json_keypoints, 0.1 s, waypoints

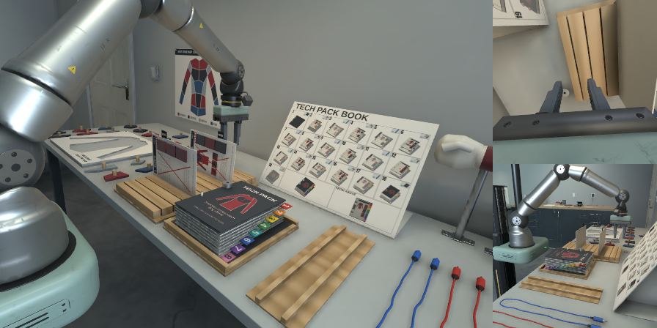R 628 128 120, 2 -4 -100, -99 11 -2, 40. Camera 12 -493 349, 71 62 -33, 68 -73 8
{"arm": {"points": [626.4, 133.0, 240.3, 658.0, 124.8, 121.1, 598.6, 131.2, 119.8]}}

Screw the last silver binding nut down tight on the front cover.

{"arm": {"points": [645.5, 155.8, 209.0, 675.3, 166.5, 89.5, 621.5, 140.4, 88.7]}}
